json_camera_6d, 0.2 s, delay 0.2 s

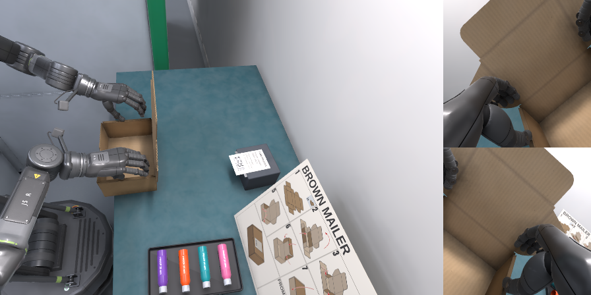R -254 64 810, 31 45 84, 88 -47 -8, 58, tips 15 11 124, 21 84 125, 4 84 125, -13 85 122, -28 87 109. L -294 -104 934, 34 57 75, -94 22 26, 59, tips 15 -11 124, 21 -84 125, 4 -84 125, -12 -85 122, -28 -87 109. Base. Camera 1671, 9 -61 -79
{"right": {"position": [-0.254, 0.064, 0.810], "rotation": [-0.357, -0.762, 0.540, 0.881, -0.466, -0.077], "gripper": 0.058, "thumb": [0.015, 0.011, 0.124], "index": [0.021, 0.084, 0.125], "middle": [0.004, 0.084, 0.125], "ring": [-0.013, 0.085, 0.122], "little": [-0.028, 0.087, 0.109]}, "left": {"position": [-0.294, -0.104, 0.934], "rotation": [0.019, 0.795, -0.607, -0.941, 0.219, 0.257], "gripper": 0.059, "thumb": [0.015, -0.011, 0.124], "index": [0.021, -0.084, 0.125], "middle": [0.004, -0.084, 0.125], "ring": [-0.012, -0.085, 0.122], "little": [-0.028, -0.087, 0.109]}, "base": [0.000, 0.000, 0.000]}

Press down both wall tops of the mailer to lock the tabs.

{"right": {"position": [-0.258, 0.076, 0.824], "rotation": [-0.354, -0.761, 0.544, 0.882, -0.465, -0.077], "gripper": 0.062, "thumb": [0.015, 0.007, 0.124], "index": [0.021, 0.084, 0.125], "middle": [0.004, 0.084, 0.125], "ring": [-0.013, 0.085, 0.122], "little": [-0.028, 0.087, 0.109]}, "left": {"position": [-0.298, -0.093, 0.948], "rotation": [0.020, 0.796, -0.605, -0.941, 0.219, 0.257], "gripper": 0.062, "thumb": [0.015, -0.007, 0.125], "index": [0.021, -0.084, 0.125], "middle": [0.004, -0.084, 0.125], "ring": [-0.012, -0.085, 0.122], "little": [-0.028, -0.087, 0.109]}, "base": [0.000, 0.000, 0.000]}
